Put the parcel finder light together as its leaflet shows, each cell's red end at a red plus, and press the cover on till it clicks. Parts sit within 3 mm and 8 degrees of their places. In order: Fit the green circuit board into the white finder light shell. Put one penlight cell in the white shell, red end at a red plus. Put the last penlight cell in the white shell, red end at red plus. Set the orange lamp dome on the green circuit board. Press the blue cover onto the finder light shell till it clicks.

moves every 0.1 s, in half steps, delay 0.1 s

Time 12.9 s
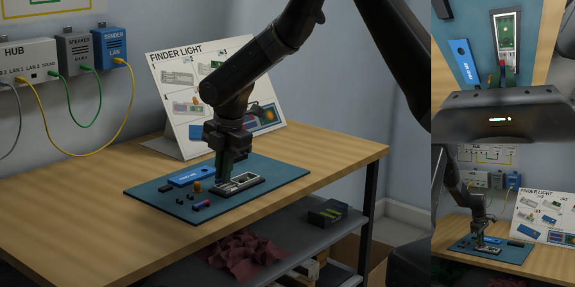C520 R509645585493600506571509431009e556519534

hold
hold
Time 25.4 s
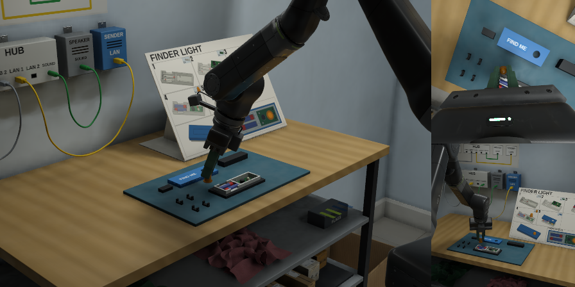C520 R501642587467594509527500596015e558517534

R598500543500526500500
R583504535500522500500
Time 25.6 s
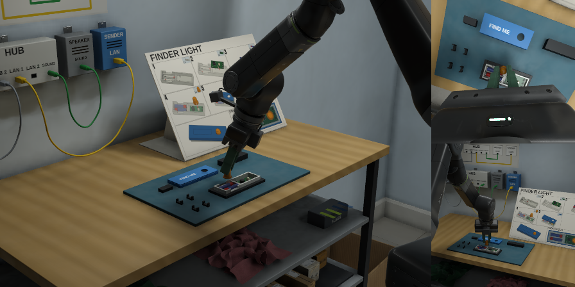C520 R514641593468594513539500592015e565513537

R557504523500516500500
R525502508
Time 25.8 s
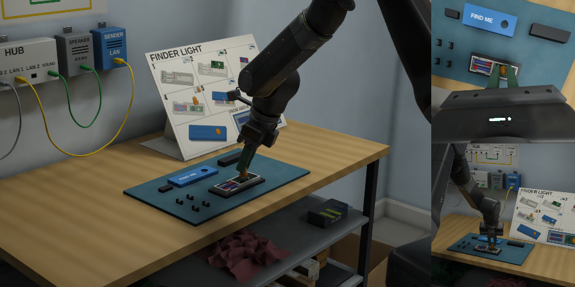C520 R520642595469594515544500590015e567513538

R506500500
hold
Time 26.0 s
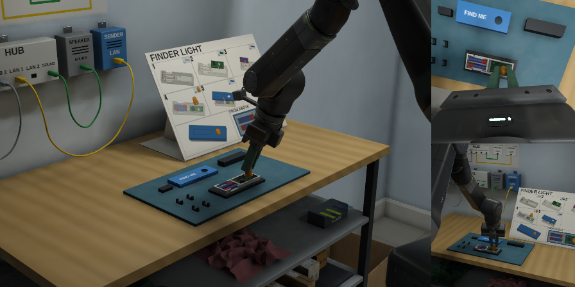C520 R522642596469594516545500589015e568512539

hold
hold
R500504500
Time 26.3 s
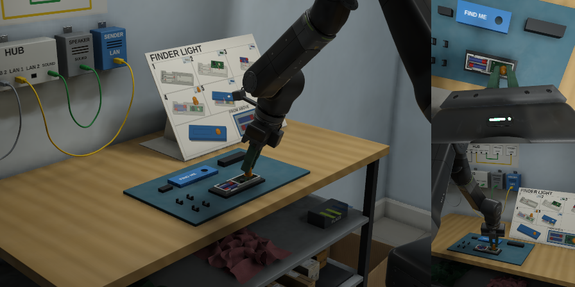C520 R522642596469594516545500589015e568512539

R500510500500502500500
R500514500
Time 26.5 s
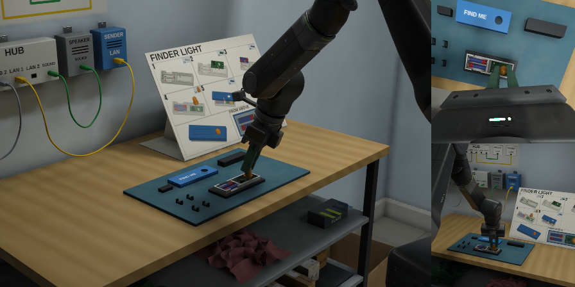C520 R522644596469594516546500589015e568513540

R500514500
R503508500
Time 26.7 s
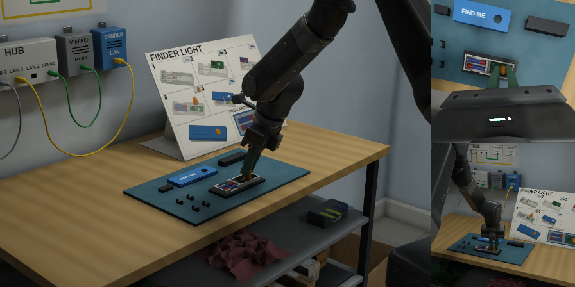C520 R521645596469594516546500589015e567514540

R503502500
hold
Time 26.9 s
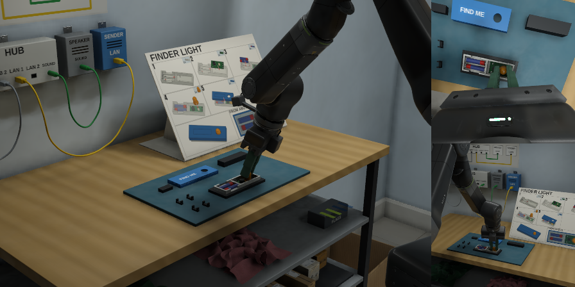C520 R522646596469594516546500589015e566514541

R501498498
R501498498500500500540
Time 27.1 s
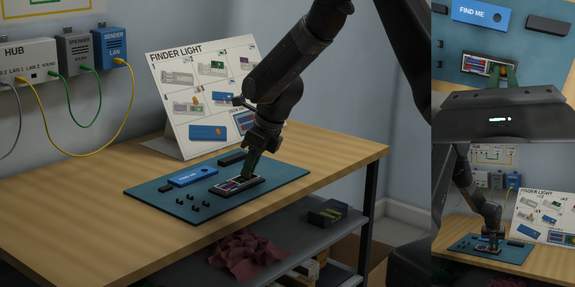C520 R521646596469594516546500589015e566515541

R501498498500500500540
R501498498500500500540
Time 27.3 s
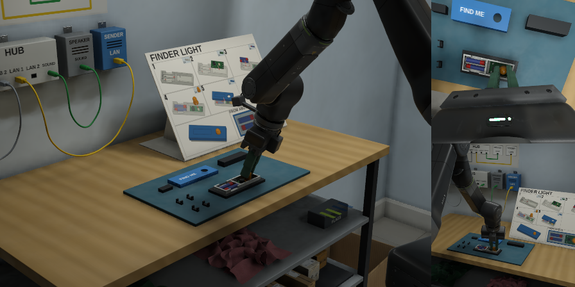C520 R521646596469594516546500589015e566514541

R501498498500500500540
R501498498500500500533
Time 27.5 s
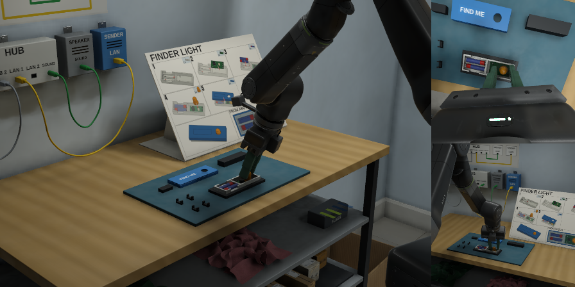C520 R521646596470594516546500589049e566514541

hold
hold
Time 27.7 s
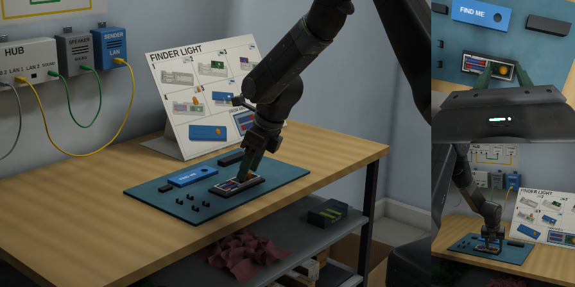C520 R521646596470594516546500589055e566514541

hold
R503496500
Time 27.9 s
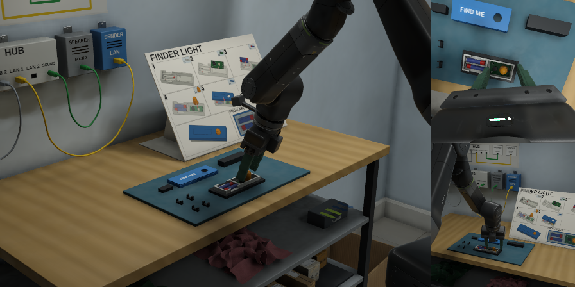C520 R521646596470594516546500589060e566514541

R503484500
R497472500501494498500
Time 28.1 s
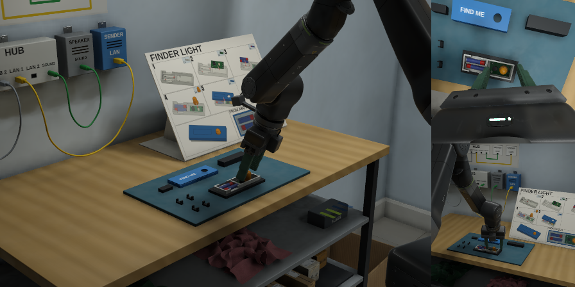C520 R522644596470594516546500589060e567514540

R472474505500464494500
R446488514498432490500
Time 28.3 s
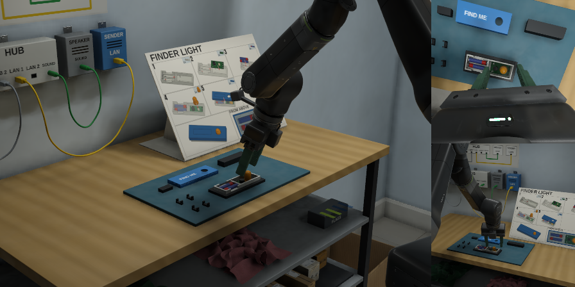C520 R520642596470594514541499591060e568513539

R430498519497416492500
R426500518497408497500
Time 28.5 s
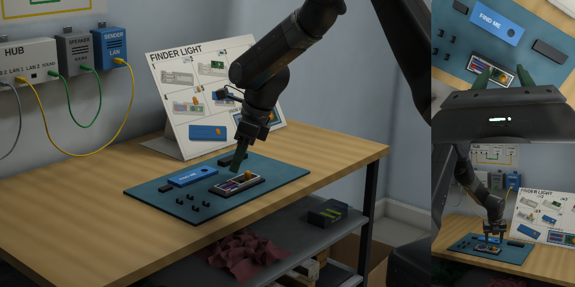C520 R511641599471596501504500600060e564518544

R427500516496406502500
R432502517495410506500
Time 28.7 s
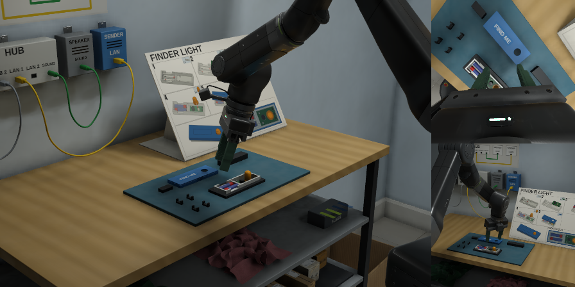C520 R503641601473596489468501595060e559525548

R439506516496422510500
R453506512495438512500
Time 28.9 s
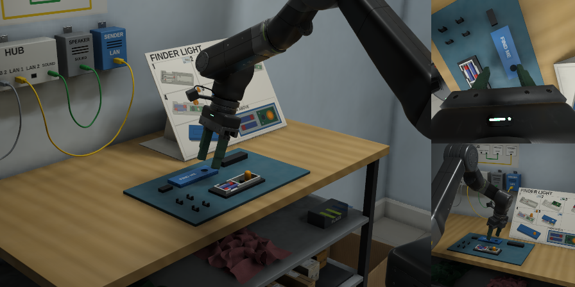C520 R495642603475594479441502580060e555533552

R475502505498466509500
R494500500499490504500
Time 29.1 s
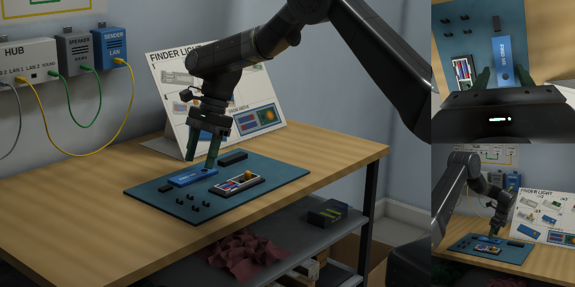C520 R492643604475593474429501571060e553538555

hold
hold
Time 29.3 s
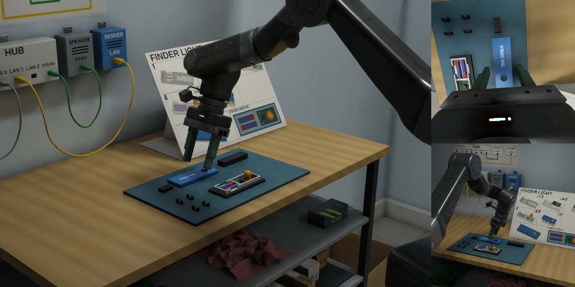C520 R492643604475593474429501570060e553538555

hold
hold
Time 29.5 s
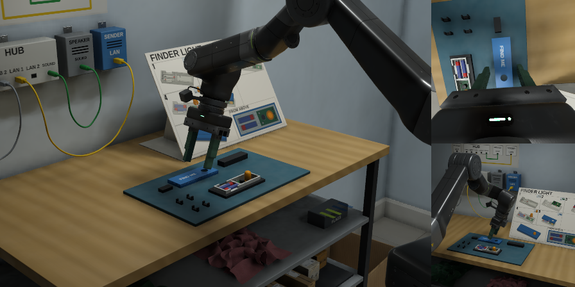C520 R492643604475593474429500570060e553538555

hold
R497514495
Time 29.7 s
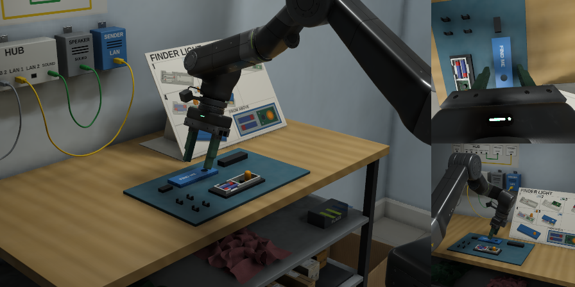C520 R492643604475593474429500570060e553538555

R492530491503502500500
R494530489
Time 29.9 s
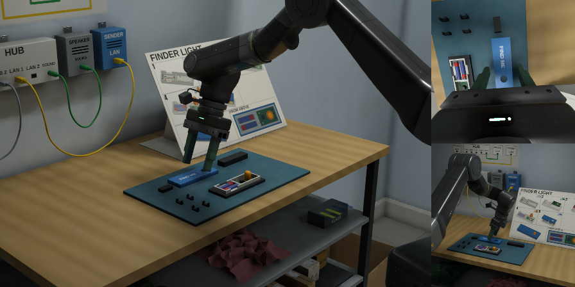C520 R491645603475593474429500571060e552539555

R497518492500500500500
R498508496
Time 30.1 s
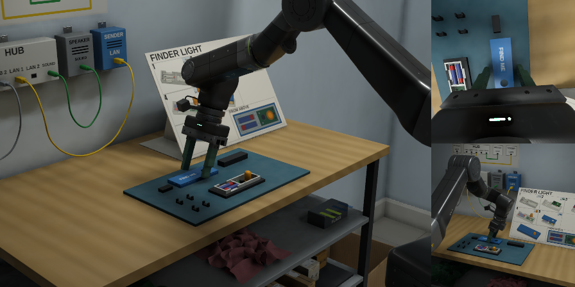C520 R490649602475593475429500571060e551540555

hold
hold
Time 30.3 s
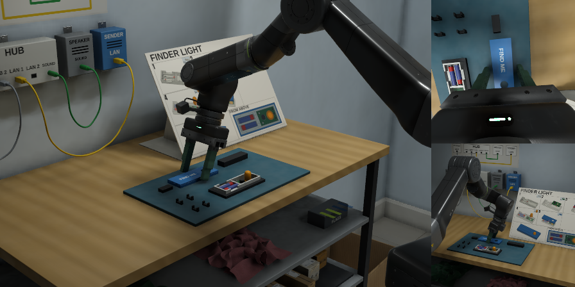C520 R490649602475593475429500571060e551541555

hold
hold
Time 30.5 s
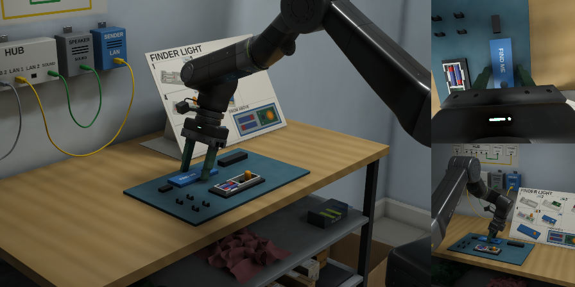C520 R490649602475593475429500571060e551541555

hold
R503498500500500500460
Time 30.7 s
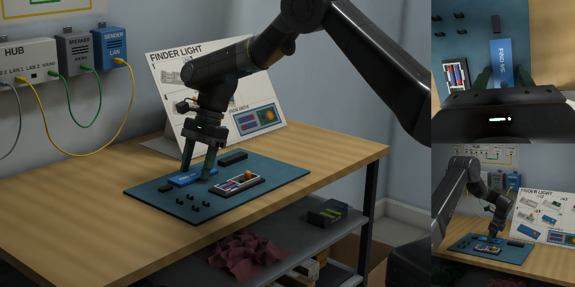C520 R490649602475593475429500571060e551541555

R501498498500500500460
R501498498500500500460
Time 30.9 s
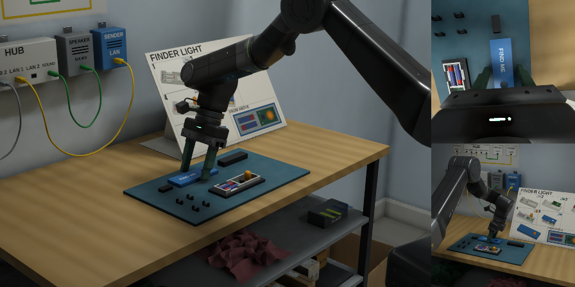C520 R490649602475593475429500571056e551541555

R501498498500500500460
R503498500500500500490
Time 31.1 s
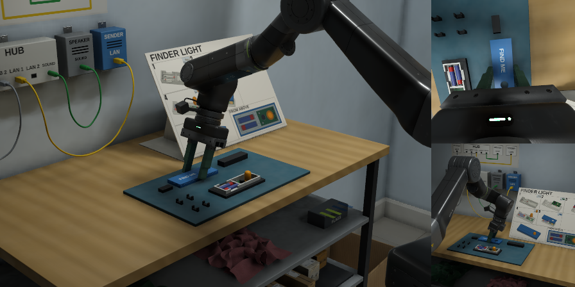C520 R490649602475593475429500571044e550541555

R503490500500500500490
R503474500502500501490
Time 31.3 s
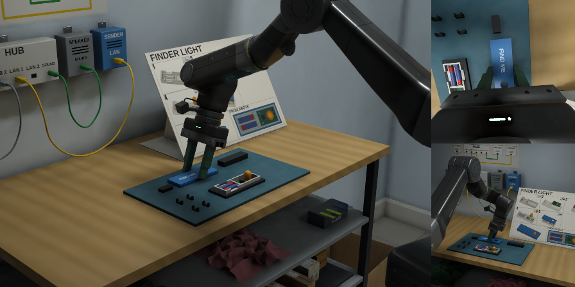C520 R490649602475593474429501571044e551541555

R518462489
R544460474500500500500
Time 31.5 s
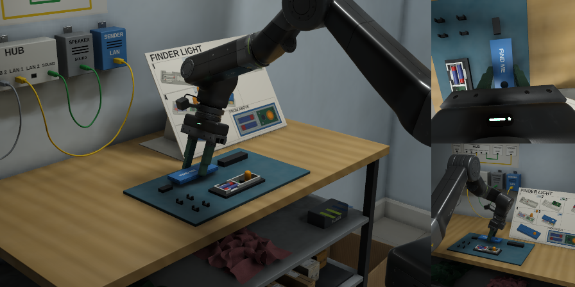C520 R490646602475593475429500571044e551540554

R564470463
R579484455498498499500
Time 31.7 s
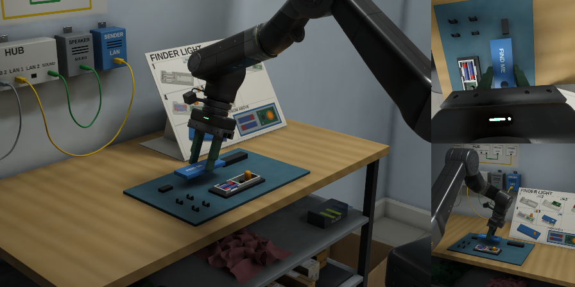C520 R498641597475593475429500571044e557530551

R576496455
R563502464
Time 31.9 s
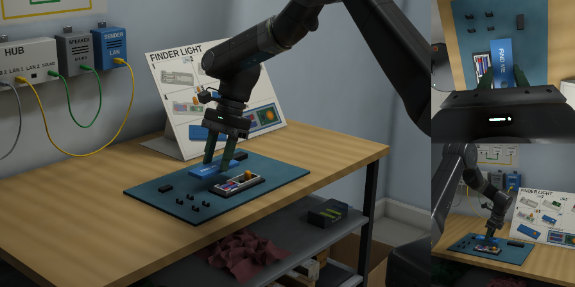C520 R505641593475593475429500570044e559527549

R541504477
hold
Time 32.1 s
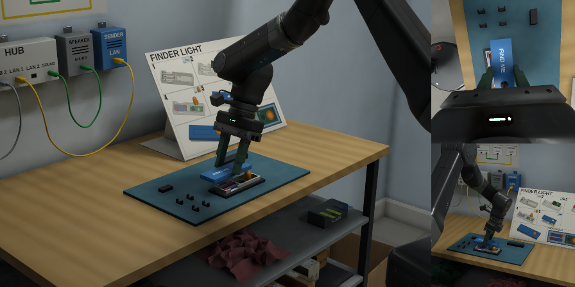C520 R511641590475593475429500570044e562523548

R504498498
R501498498
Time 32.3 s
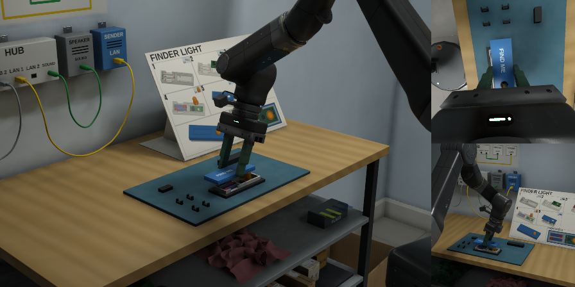C520 R512642589475593474429501570044e563522548

hold
hold
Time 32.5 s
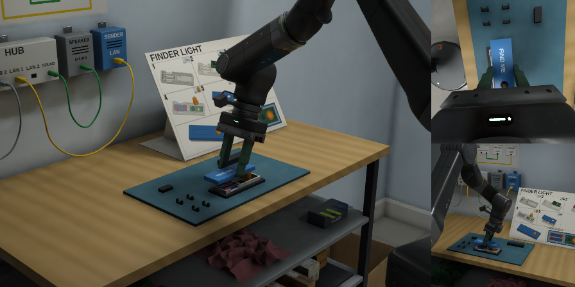C520 R512642589475593474429501570044e563522547

hold
hold
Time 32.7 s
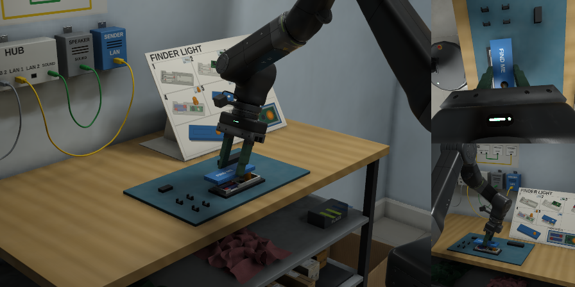C520 R512642589475593474429501570044e563522547

R503498500502498501500
R513502498507498504500
R524506497513498506500
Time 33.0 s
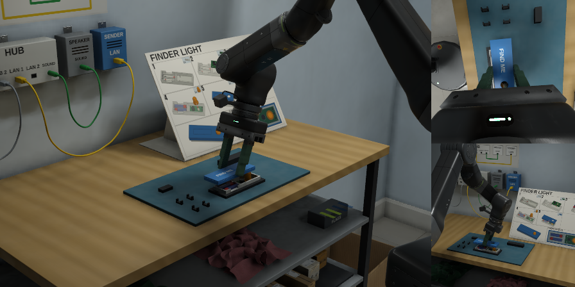C520 R512642589475594475428499570044e563521547

R522508496513500506500
R515508498512500505500
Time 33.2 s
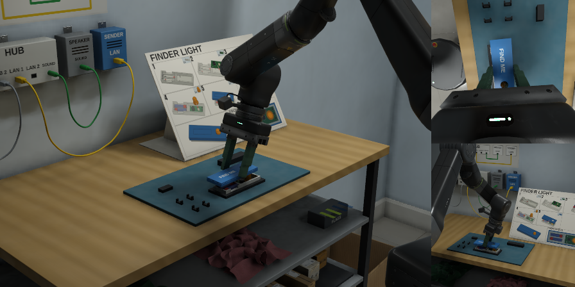C520 R515643589473594480428494569044e565519546

R508508499
R503506500
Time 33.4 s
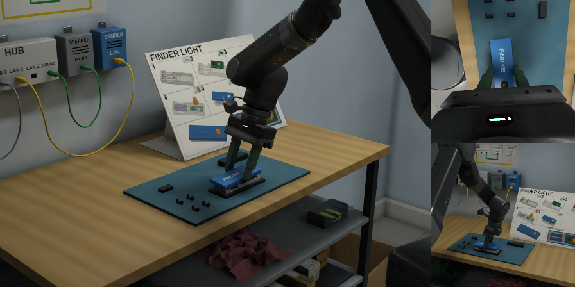C520 R516644589471594484428490569044e565518545

R502506501
R500504503498500499500
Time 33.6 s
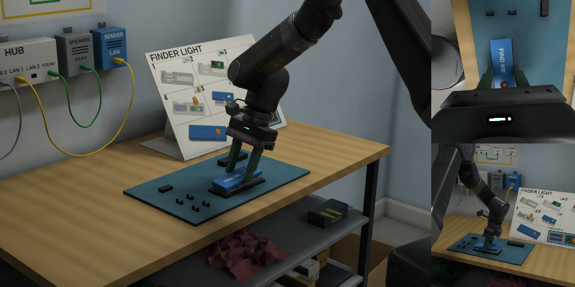C520 R516645589471594484428490569044e565519546

R502504501488500495500
R502506501481500491500
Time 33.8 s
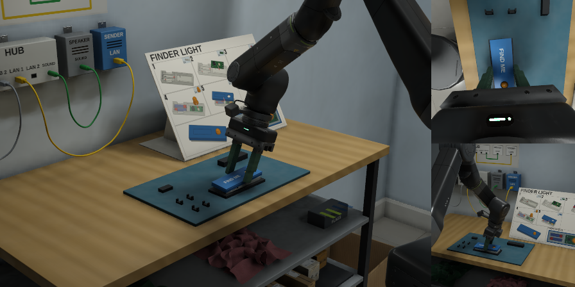C520 R516645589472594483428491569044e565519546

R503506500487500494500
hold
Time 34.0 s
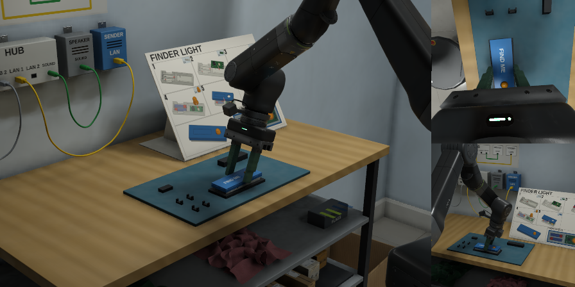C520 R516646589475594476428498569044e564522549

R501498498500500500500
hold
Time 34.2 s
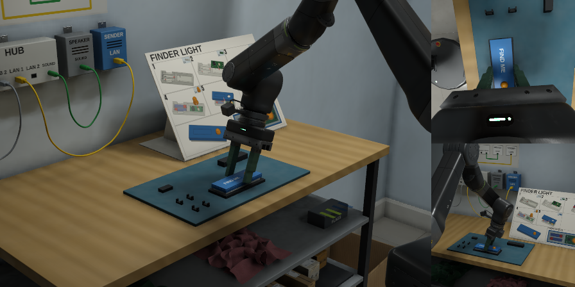C520 R516646589476594475428500569044e563523549

hold
R503506497
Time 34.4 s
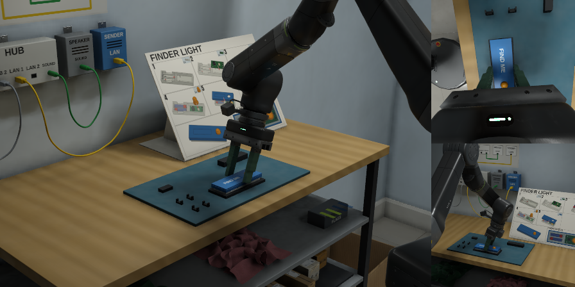C520 R516646589476594475428500569044e563523549

R501514496
R498516496
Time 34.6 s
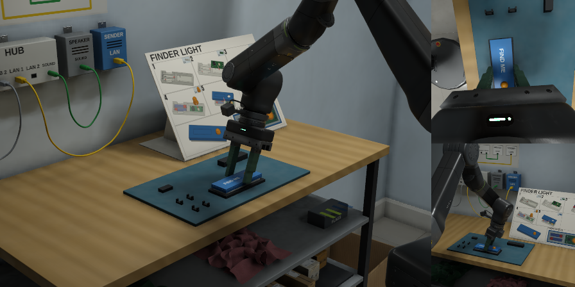C520 R516647589476594475428500569044e563523549

R498522496500500500500
R498526496
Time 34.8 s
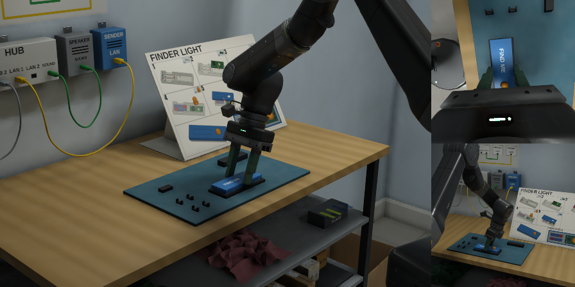C520 R516647589475593474428500569044e563524550

R500528494
hold
